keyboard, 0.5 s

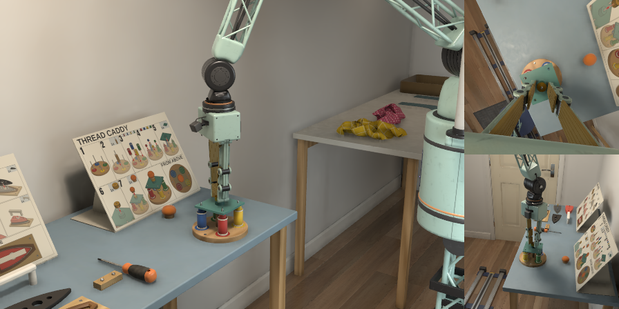R -41 587 1563, 0 100 0, -41 0 91, 35. Base. Camera 713, 0 29 96, 100 1 0

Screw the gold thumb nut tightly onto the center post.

> a1 f1 q42
